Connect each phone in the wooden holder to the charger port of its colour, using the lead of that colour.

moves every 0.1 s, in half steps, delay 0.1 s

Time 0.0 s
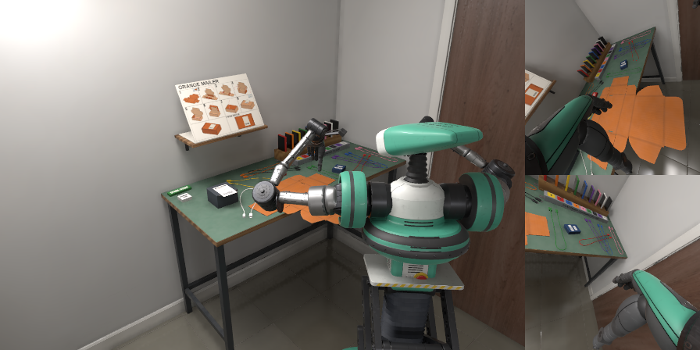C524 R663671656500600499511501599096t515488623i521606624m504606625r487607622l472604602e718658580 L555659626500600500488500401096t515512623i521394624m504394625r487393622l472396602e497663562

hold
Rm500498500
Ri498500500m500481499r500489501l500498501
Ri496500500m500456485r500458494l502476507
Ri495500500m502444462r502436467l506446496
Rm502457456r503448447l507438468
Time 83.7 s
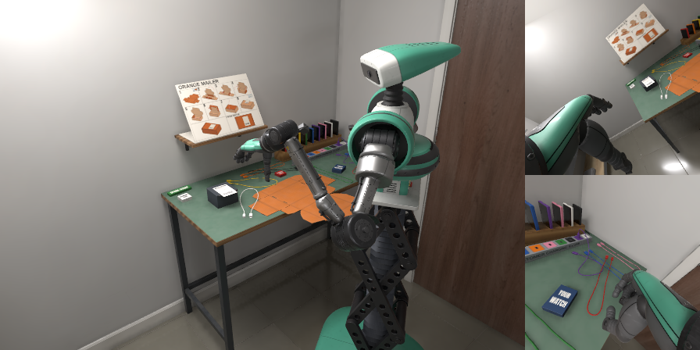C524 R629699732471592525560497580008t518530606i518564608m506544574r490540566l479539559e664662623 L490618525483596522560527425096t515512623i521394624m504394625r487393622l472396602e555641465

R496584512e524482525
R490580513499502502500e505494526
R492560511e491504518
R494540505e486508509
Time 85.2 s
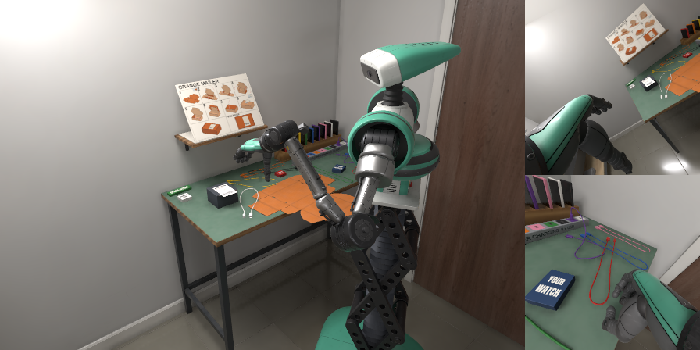C524 R628720735468591525562500579008t518530606i518564608m506544574r490540566l479539559e665661628 L489618525483596522560527425096t515512623i521394624m504394625r487393622l472396602e555641465

R472516521501506498500
R461522528500508500500
R464524528500508500500
R477524518
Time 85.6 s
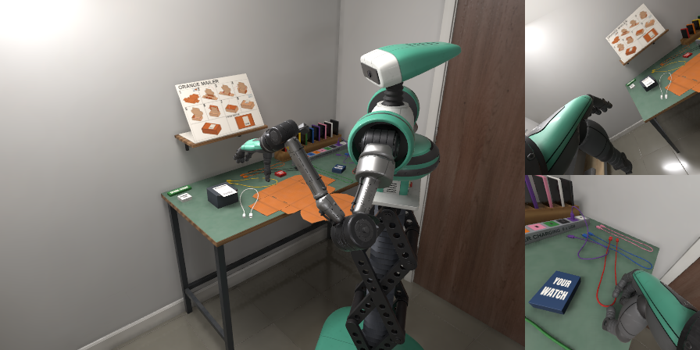C524 R622723739469591527565500576008t518530606i518564608m506544574r490540566l479539559e657665633 L489617525483596522560527425096t515512623i521394624m504394625r487393622l472396602e555641465

R491522506
R498518499
R498512499
R500506500
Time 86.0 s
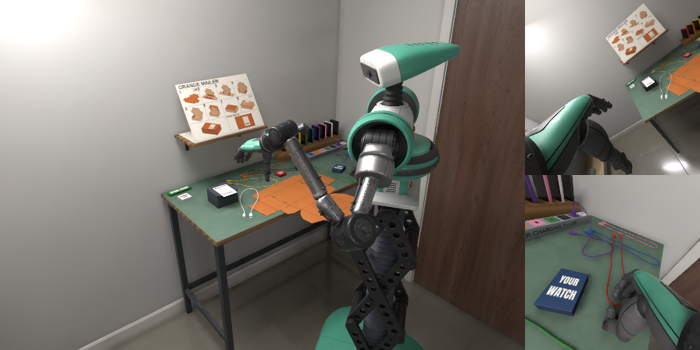C524 R620728741470591527566500575008t518530606i518564608m506544574r490540566l479539559e654666634 L489617525483596522560527425096t515512623i521394624m504394625r487393622l472396602e555641465

R500506500
Rt500500501
hold
Rt499502501i500498500
R500504500t500503499i501497499r500500499
Rt500506498i501494498m500500497r500500497l500500498
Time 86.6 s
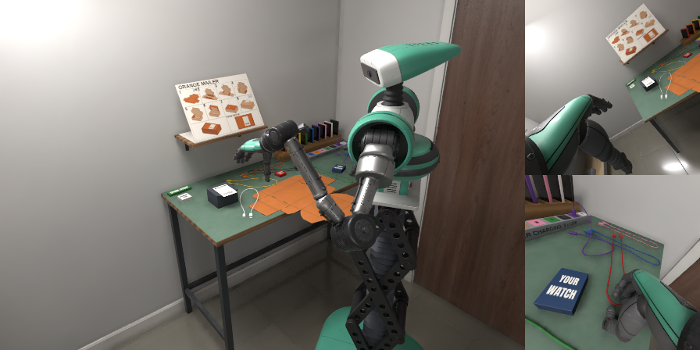C524 R620728741470591527566499575007t518531606i518563608m506543574r490540566l479539559e654666634 L489618524483596522560527425096t515512623i521394624m504394625r487393622l472396602e555641465

Rt501510496i502492496
R502502501i501493497m500500497r500500497l501500497
Ri501495498m500500497r500500497l501501497
Rt500503500i500497500m500500497r500500497
